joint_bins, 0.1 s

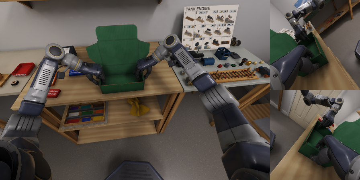R joints 11 74 -55 46 98 -88 -72, 570 -1 864, -4 16 -99, -20 97 16, 10, tips 16 30 125, 16 58 123, 6 53 71, -11 43 56, -22 42 51. L joints 50 61 -52 78 93 -93 -59, 513 215 868, 4 -17 -98, -19 97 -17, 0, tips 17 -38 123, 16 -58 125, 6 -46 62, -10 -43 56, -22 -42 51. Torso joints 454. Base. Camera 110 6 1310, 64 4 -77, 6 -100 0

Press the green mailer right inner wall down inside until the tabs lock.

128 128 128 128 128 128 128 0 128 128 128 128 128 128 128 128 128 128 128 128 128 128 128 128 128 128 128 128 128 128 0 128 128 128 128 129 128 128 128 128 128 128 128 128 128 128 128 128 128 128
